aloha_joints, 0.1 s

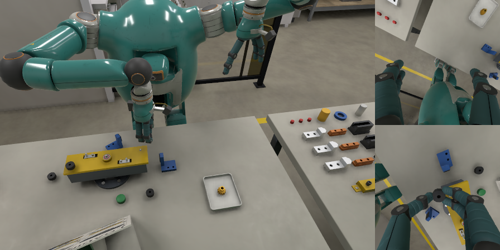R joints 97 48 -71 113 -86 90 -77, 397 -63 978, 1 0 -100, 95 -31 1, 15, tips 0 -16 145, 12 17 146, -12 16 146. L joints 110 95 -60 128 -55 102 -1, 300 270 1152, 1 0 -100, 42 -91 1, 126, tips 0 75 145, 12 -74 147, -12 -74 147. Torso joints 470. Base. Camera 939 -50 1548, -69 15 -70, 20 98 2
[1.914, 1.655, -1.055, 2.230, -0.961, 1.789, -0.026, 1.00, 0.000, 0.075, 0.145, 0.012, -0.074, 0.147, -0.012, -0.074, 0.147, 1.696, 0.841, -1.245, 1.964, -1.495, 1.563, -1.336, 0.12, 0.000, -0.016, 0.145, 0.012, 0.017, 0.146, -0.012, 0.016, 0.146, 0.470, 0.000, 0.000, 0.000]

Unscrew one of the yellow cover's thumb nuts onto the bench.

[1.915, 1.655, -1.055, 2.230, -0.960, 1.789, -0.026, 1.00, 0.000, 0.075, 0.145, 0.012, -0.074, 0.147, -0.012, -0.074, 0.147, 1.717, 0.790, -1.260, 1.984, -1.506, 1.558, -0.783, 0.00, 0.000, 0.011, 0.130, 0.012, -0.005, 0.136, -0.012, -0.004, 0.137, 0.470, 0.000, 0.000, 0.000]
